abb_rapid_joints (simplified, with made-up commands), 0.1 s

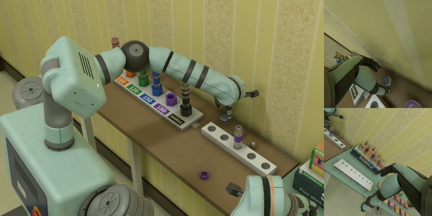R joints 129 134 -83 118 139 -107 47, 317 -472 329, 0 0 -100, 100 0 0, 81, tips 13 -10 103, 18 89 104, 3 90 105. L joints 105 21 -104 57 115 -107 170, 628 95 54, 12 -2 -99, -26 -97 -1, 53, tips 13 -6 105, 20 -72 105, 5 -72 105. Torso joints 225. Base. Camera -212 -875 1237, 39 63 -67, 82 -57 -5
T_ROB_R: MoveAbsJ [128.7,134.4,-83.1,117.9,139.0,-106.6,46.7], v10, fine, tool0;
T_ROB_R: g_MoveTo 80.6;
T_ROB_R: Set_thumb [12.6,-10.3,103.3];
T_ROB_R: Set_index [17.8,89.0,104.3];
T_ROB_R: Set_middle [3.4,89.6,105.3];
T_ROB_L: MoveAbsJ [105.0,21.1,-104.3,57.0,115.3,-107.5,169.6], v10, fine, tool0;
T_ROB_L: g_MoveTo 53.3;
T_ROB_L: Set_thumb [12.7,-6.1,104.8];
T_ROB_L: Set_index [20.4,-71.9,105.3];
T_ROB_L: Set_middle [5.3,-71.9,105.5];
Set_torso [224.7];
Set_base [0.0,0.0,0.0];

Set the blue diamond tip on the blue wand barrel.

T_ROB_L: MoveAbsJ [104.6,20.9,-104.3,56.7,114.9,-107.2,169.5], v20, fine, tool0;
T_ROB_L: g_MoveTo 51.5;
T_ROB_L: Set_thumb [12.8,-8.6,104.8];
T_ROB_L: Set_index [20.4,-69.0,105.3];
T_ROB_L: Set_middle [5.3,-69.0,105.4];
Set_base [0.1,-0.1,0.0];
